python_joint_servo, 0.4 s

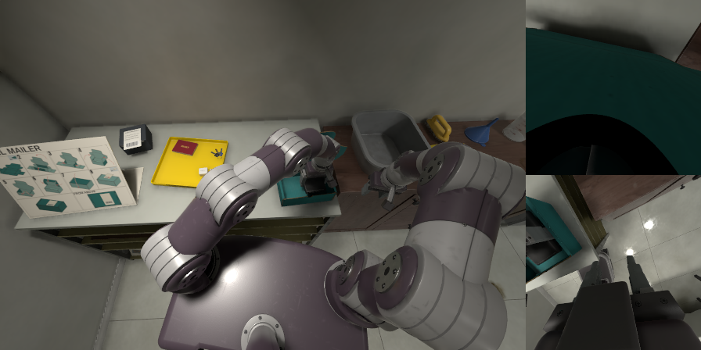R joints 24 -8 77 74 6 29 -27, 397 -329 1001, 15 -1 -99, -5 -100 0, 48. L joints -39 61 22 52 0 45 56, 466 -134 908, 0 1 -100, 29 -96 -1, 87. Torso joints 814. Base. Head 9 59. Camera 10 7 1675, 51 8 -86, 15 -99 0
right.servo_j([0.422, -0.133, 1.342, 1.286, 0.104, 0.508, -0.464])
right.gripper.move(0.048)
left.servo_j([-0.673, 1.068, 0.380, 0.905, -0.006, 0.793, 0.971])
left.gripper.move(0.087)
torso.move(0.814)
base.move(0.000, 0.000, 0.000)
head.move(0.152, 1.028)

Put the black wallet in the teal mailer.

right.servo_j([0.423, -0.132, 1.341, 1.286, 0.106, 0.510, -0.467])
left.servo_j([-0.675, 1.178, 0.373, 0.838, -0.003, 0.742, 0.970])
left.gripper.move(0.079)
